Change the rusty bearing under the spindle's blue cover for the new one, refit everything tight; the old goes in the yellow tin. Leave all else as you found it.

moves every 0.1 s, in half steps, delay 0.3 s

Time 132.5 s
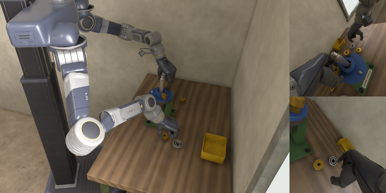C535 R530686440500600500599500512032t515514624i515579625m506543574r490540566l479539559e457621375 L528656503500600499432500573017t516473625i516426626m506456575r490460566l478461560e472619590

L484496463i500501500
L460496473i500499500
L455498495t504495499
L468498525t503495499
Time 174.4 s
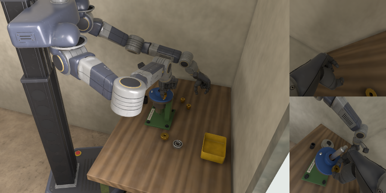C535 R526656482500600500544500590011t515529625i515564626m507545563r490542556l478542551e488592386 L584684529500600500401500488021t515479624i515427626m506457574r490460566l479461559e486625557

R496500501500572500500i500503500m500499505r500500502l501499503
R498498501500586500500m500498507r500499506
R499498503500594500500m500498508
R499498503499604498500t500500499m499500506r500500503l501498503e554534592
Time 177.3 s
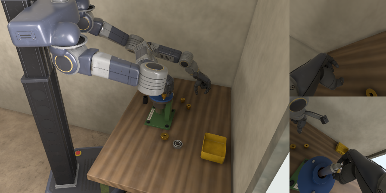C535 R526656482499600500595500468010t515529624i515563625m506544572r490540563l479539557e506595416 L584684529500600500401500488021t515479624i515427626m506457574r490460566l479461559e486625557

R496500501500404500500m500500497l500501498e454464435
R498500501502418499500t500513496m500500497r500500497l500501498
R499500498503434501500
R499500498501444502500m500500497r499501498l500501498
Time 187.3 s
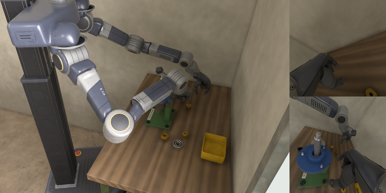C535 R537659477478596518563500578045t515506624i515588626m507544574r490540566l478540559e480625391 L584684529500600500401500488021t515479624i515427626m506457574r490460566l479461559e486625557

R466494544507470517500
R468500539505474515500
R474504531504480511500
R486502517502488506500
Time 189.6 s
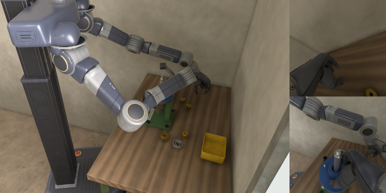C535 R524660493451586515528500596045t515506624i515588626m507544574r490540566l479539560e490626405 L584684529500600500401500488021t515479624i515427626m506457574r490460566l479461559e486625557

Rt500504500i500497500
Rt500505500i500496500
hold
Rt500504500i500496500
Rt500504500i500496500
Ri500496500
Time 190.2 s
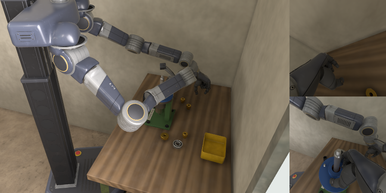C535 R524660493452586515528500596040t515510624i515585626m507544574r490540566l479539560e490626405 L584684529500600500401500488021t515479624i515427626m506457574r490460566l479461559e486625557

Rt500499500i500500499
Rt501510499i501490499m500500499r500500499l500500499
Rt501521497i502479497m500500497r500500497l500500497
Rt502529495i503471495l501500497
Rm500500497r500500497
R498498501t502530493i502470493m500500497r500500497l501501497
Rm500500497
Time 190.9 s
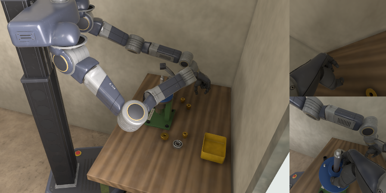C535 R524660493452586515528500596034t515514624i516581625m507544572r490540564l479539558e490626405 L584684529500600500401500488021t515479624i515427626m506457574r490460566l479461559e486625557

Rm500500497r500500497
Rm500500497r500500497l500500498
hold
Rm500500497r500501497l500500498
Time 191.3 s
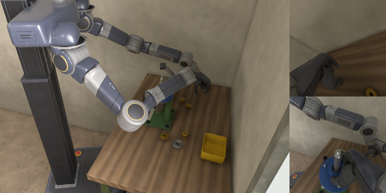C535 R523660493451586515528500596033t515514624i515581625m507544568r490540560l479540555e490626405 L584684529500600500401500488021t515479624i515427626m506457574r490460566l479461559e486625557

R498494501
R498488501
R498480501m500501498r499501499l500501499
R498474501
R498472501
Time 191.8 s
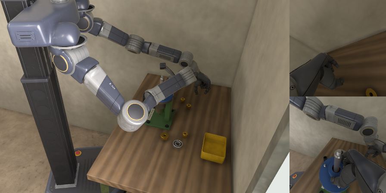C535 R523660493451586514528500596033t514514624i514581625m507544565r491541557l479540552e490626405 L584684529500600500401500488021t515479624i515427626m506457574r490460566l479461559e486625557

R498462501r500502499l500501499
R498452501
R498444501
R498440501e516470497
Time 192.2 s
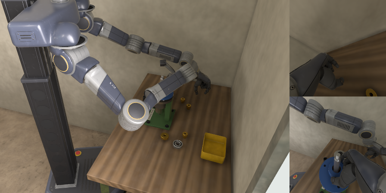C535 R523655493451586515528500596034t514514624i514581625m507545563r490542556l479541551e491625405 L584684529500600500401500488021t515479624i515427626m506457574r490460566l479461559e486625557

R498438501e516466497
R498438501e515470500
R498438501e515470502
R497438499e513472502
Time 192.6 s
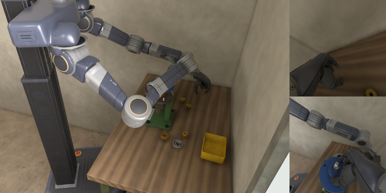C535 R524644493452586515529500596034t514514624i514580625m507545563r490543556l478542551e493620404 L584684529500600500401500488021t515479624i515427626m506457574r490460566l479461559e486625557

R494436495e513468500
R480442483500502500500e502474487
R461456464500504500500e480494462
R448474447500504500500e463510449
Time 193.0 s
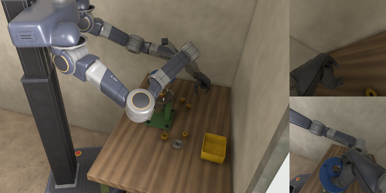C535 R524631493452586515529500596034t514514624i514580625m507545563r490543556l478542551e496614403 L584684529500600500401500488021t515479624i515427626m506457574r490460566l479461559e486625558

R441490441500504500500e453518445
R443510445500506500500e446526450
R448530449e440536456
R455548458501502502500e439544467
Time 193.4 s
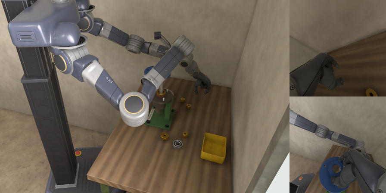C535 R515624484452586516531499595034t514514624i514580625m507545563r490543556l478542551e492612396 L584684529500600500401500488021t515479624i515427626m506457574r490460566l479461559e486625558

R464562467499502503500e440548477
R471568476498502501500e446546488
R477570480500502500500e445544492
R479572481e446542496
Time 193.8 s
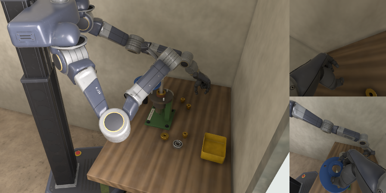C535 R504633474453586518534499594034t514514624i514580625m507545563r490543556l478542551e478620386 L584684529500600500401500488021t515479624i515427626m506457574r490460566l479461559e486625557

R478574482e448538500
R478574482498502501500e446536502
R479572481e447532504
R479572481e447530506
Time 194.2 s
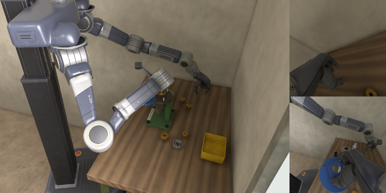C535 R499650469453586519536499593034t514514624i514580625m507545563r490543556l478542551e465631384 L584684529500600500401500488021t515479624i515427626m506457574r490460566l479461559e486625557

R479572481499502498500e450526507
R479572481e452522507
R479572479e455520510
R479572481500502500500e459516511
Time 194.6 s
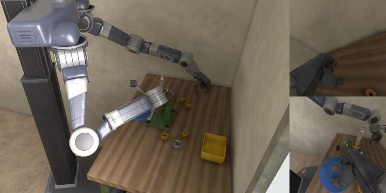C535 R494667465453586519537500593034t514514624i514580625m507545563r490543556l478542551e452639385 L584684529500600500401500488021t515479624i515427626m506457574r490460566l479461559e486624557

R479570481e463514510
R482560483e473510508
R486544488e483506505
R491526492
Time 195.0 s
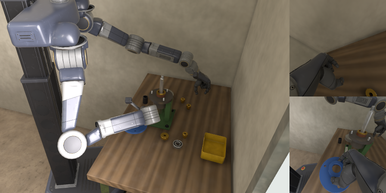C535 R490685460453586520539499592034t514514624i514580625m507545563r490543556l478542551e440644388 L584684529500600500401500488021t515479624i515427626m506457574r490460566l479461559e486625557

hold
hold
R499494503
hold
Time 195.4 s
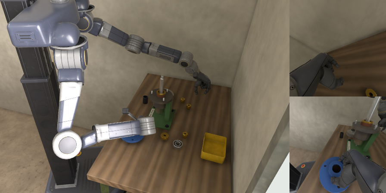C535 R488694458453586520539500592034t514514624i514580625m507545563r490543556l478542551e435645389 L584684529500600500401500488021t515479624i515427626m506457574r490460566l479461559e486625557

hold
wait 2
R498492501
hold
hold
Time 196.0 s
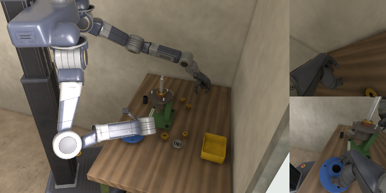C535 R488694458453586520539500592034t514514624i514580625m507545563r490543556l478542551e435645389 L584684529500600500401500488021t515479624i515427626m506457574r490460566l479461559e486625557

R498496501
hold
R499500503
R499504503498502501500
R498504501
R498504501501500502500
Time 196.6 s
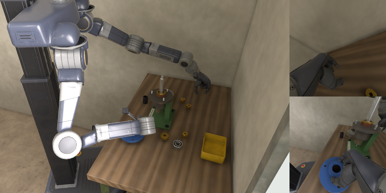C535 R488694458453586520539500592034t514514624i514580625m507545563r490543556l478542551e435645389 L584684529500600500401500488021t515479624i515427626m506457574r490460566l479461559e486625557

R498504501
R500504500
R500504500
R498504501500500500500
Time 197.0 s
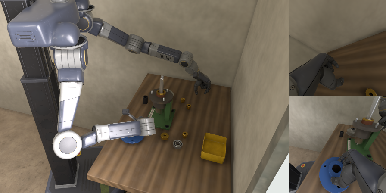C535 R488696458452586520539500592034t514514624i514580625m507545563r490543556l478542551e435646390 L584684529500600500401500488021t515479624i515427626m506457574r490460566l479461559e486625557

R498506501
R498496501
hold
R498496501
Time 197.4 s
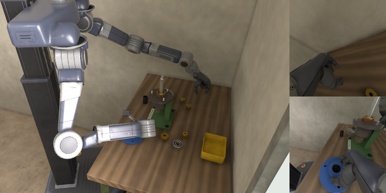C535 R488698458452585520539500592034t514514624i514580625m507545563r490543556l478542551e435646390 L584684529500600500401500488021t515479624i515427626m506457574r490460566l479461559e486625557

hold
hold
hold
Rt502524495i504476496 L483488493496506499500t500503500i500497499
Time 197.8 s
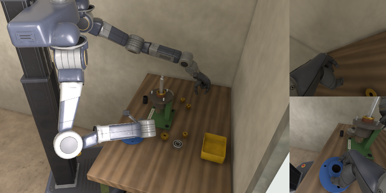C535 R488697458452585520539500592034t514514624i514580625m507545563r490543556l478542551e435646390 L584684529500600500401500488021t515479624i515427626m506457574r490460566l479461559e486625557

R498498501t500509499i501491499 L465476484491514499500t500511500i500489499
Rt500499500i500501500 L449466478489522499500i500490500
R496494501t500498500i499502500 L437458472485526500500
R498482501t500497500i500503500 L430454465484528501500
R498468501t501497500i500504500 L430454463484532501500e468518537
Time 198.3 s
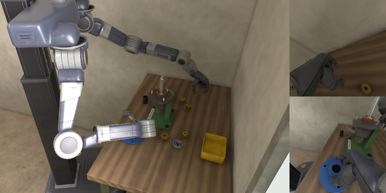C535 R488697458452585520539500592035t514513624i514581625m507545563r490543556l478542551e435646390 L580681526500600496400500495030t515484624i515421625m506457574r490460566l479461559e483627561

R498458501t501492500i501507500m500499505r500499502l500499501 L430454463482532504500
R498454501t501495500i501503500m500498507r500498506l500498505 L430454463483532505500
R498456501m500498508r500498504l500499504 L432452463483532505500
R498464501m500500506r500498507l501499506 L431454461483532507500
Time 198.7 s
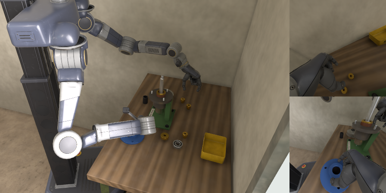C535 R488692458452585520539500592040t514510624i514585625m507545563r490543556l478542551e435646390 L565671518498599484402501517037t515489624i515417625m506457574r490460566l479461559e475633571

R498480501t500501500m500501504 L431458461484532509500
Rr500499505l501499504 L431462461484532509500
Rm500500502l500500502 L432468463484530509500e494502506
L432476463485530511500
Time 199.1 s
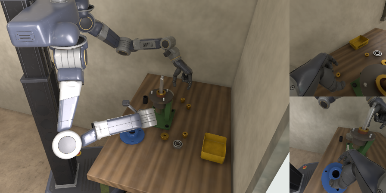C535 R488684458452585520539500592045t515505624i515587625m507543572r490540562l478540556e436644388 L549661509489596474408500540038t515489624i515417625m506457574r490460566l479461559e470636575

L434484462487532511500
L438492463487530511500
R498498501 L449496470490522509500
L464498480494516506500
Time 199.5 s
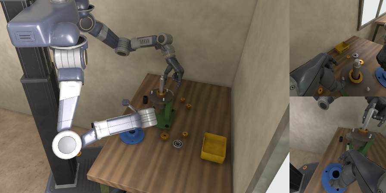C535 R488684458452585520539500592044t515506624i515587625m507543574r490540566l478539559e436644387 L534654500475591467420500560038t515489624i515417625m506457574r490460566l479461559e468637576

L481498491
L493500498
hold
hold
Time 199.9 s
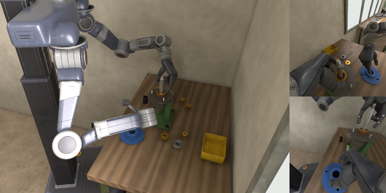C535 R488684458452585520539500592044t515506624i515587625m507543574r490540566l478539559e436644387 L524654494465587466431500572038t515489624i515417625m506457574r490460566l479461559e467639574

L500514500499502503500
L500526500
L499530498
L498526501
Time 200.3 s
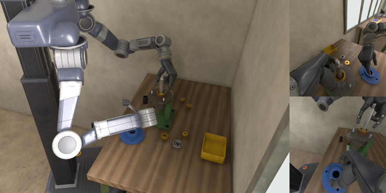C535 R488684458452585520539500592044t515506624i515587625m507543574r490540566l478539559e436644387 L523654494464587466431500572038t515489624i515417625m506457574r490460566l479461559e467640574

L496514501
hold
hold
hold
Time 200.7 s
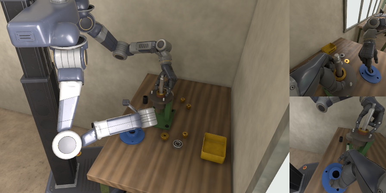C535 R488684458452585520539500592044t515506624i515587625m507543574r490540566l478539559e436644387 L524660494463586466432500573038t515489624i515417625m506457574r490460566l479461559e465642573

hold
L500498500
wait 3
Lt500494500i500505500
hold
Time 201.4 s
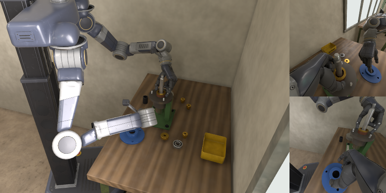C535 R488684458452585520539500592044t515506624i515587625m507543574r490540566l478539559e436644387 L524660494463587466432500573038t515489624i515417625m506457574r490460566l479461559e465642573

Li500505500
Lt501496500i500505500
Li500505500
L498498501t500502500i500505500
Lt500498500i500502500
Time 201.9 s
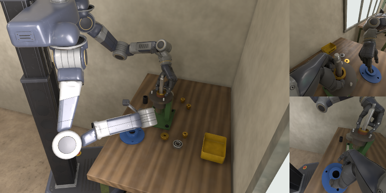C535 R488684458452585520539500592044t515506624i515587625m507543574r490540566l478539559e436644387 L524660494463587466431500573030t515485624i515422626m506457574r490460566l479461559e465642573

Lt500493499i500506499m500500498r500499498l500500499
Lt501489499i501507499m500500497r500500497l500500497
Lm500500497
Lt500490499i501509499m500500497r500500497
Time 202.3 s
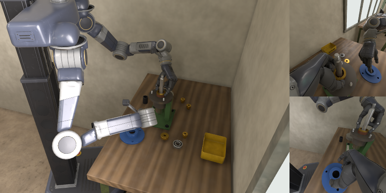C535 R488684458452585520539500592044t515506624i515587625m507543574r490540566l478539559e436644387 L524660494463587466431500573029t515485624i515425626m506457574r490460566l479461559e465642573

Lm500500497r500500497l501499498
Lm500500497l501499498
Lm500500497r500500497l501499498
Lm500500497l500500498
R499488503t500501500i500498500 L498488501
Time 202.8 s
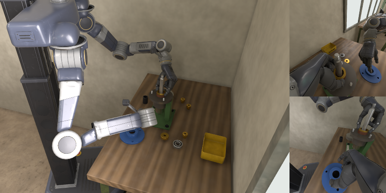C535 R488684458452585520539500592044t515506624i515587625m507543574r490540566l478539559e436644387 L524660494463587466431500573027t515483624i515426626m506457569r490460562l479460556e465642573

R501470504t500508500i501490500m500500499r500500499l501500499 L498470501m500500497r500499497l500500498e511486509
R504446507t500503500i500496500m499500500r500501500l501500500 L498454501e518478511
R507422508t500507500i500492500m500500499 L499444503
R507408510500498500500t500499500i500503500m500500501r500500501l500500501e542474480 L496442501m500499499r500499499l500499499
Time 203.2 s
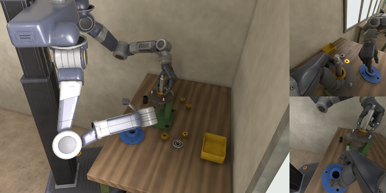C535 R488682458452585520539500592043t515506624i515586625m507543574r490540566l478539559e437643387 L524659494463586466431500573027t515483624i515426626m506457566r490460559l479460553e466642573

R508400512t500499500e552468479 L496442501
R509398514t500498500i500504500e557464482 L498442501
R509396514e560460483 L498440501m500499499r500499499
R508396512e562456485 L497440505
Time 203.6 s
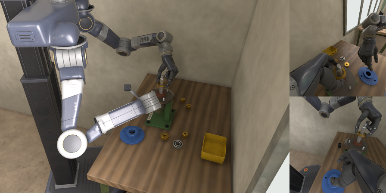C535 R490664460452586520538500592036t515512624i515581625m506543574r490540566l479539559e443640384 L524647494463587466431500573027t515483624i515426626m506456563r490459557l478459552e470637574

R508396512500498500500e565450488 L496440514
R511398515e569444493 L492448534
R519402521e571440501 L488464562
R532414536502496499500e579438513 L487482584
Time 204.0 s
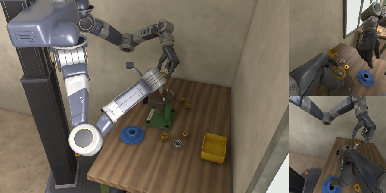C535 R492641463452586519538501592038t515510624i515583625m506543575r490540566l479539560e456631380 L524634495463587466431500573027t515483624i515426626m506455562r490458556l478459551e475630576

R548434554502494499500 L487492590
R562460569500494500500 L486498588
R570482574500494500500 L487500584
R572500574499494498500e570474564 L489498573
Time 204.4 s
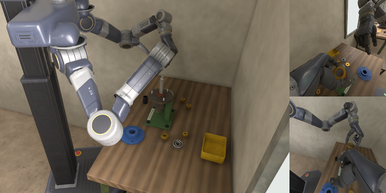C535 R499621469452586518535500594038t515510624i515583625m506543575r490540566l479539560e472617380 L522627509464587466431500573028t515483624i515426626m506455562r490458556l478459551e473628582

R568512571499494498500e561476567 L492498553
R560534563e545494561 L493498532
R544564547501498497500e523520547 L495500512
R527588527501498497500e505538530
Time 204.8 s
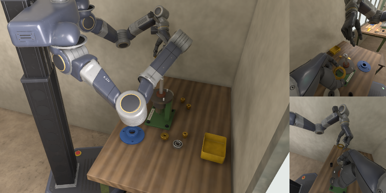C535 R514618485451586515531501595038t515510624i515583625m506543575r490540566l479539560e491609393 L520627526464586466431500573028t515483624i515426626m506455562r490458556l478459551e466629588

R511600509e490548514
R502600499e480550504
R497592499e480546504
R497576499e485536505
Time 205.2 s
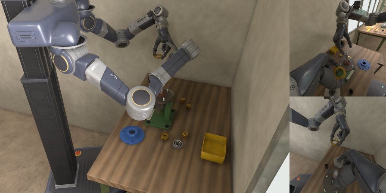C535 R524633494451586514528500596038t515510624i515583625m506543575r490540566l479539560e497611403 L519627529463587466432500573028t515483624i515426626m506455562r490458556l478459551e464629589

R497554499
R497532499
R497512499
hold
